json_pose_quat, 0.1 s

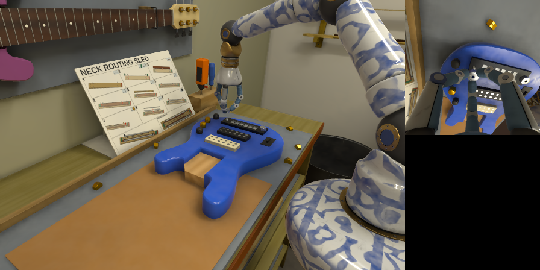R 561 -243 111, 0 0 -100, -97 26 0, 17, tips 0 -15 145, 15 8 146, -15 8 145. Base. Camera 139 558 459, 49 -75 -45, -83 -56 3
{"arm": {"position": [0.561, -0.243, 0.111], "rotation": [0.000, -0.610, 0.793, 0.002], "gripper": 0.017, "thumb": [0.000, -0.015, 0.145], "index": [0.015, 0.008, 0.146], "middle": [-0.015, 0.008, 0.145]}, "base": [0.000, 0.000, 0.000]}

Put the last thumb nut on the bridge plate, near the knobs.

{"arm": {"position": [0.561, -0.243, 0.107], "gripper": 0.002, "thumb": [0.000, -0.010, 0.144], "index": [0.009, 0.004, 0.142], "middle": [-0.010, 0.004, 0.143]}}
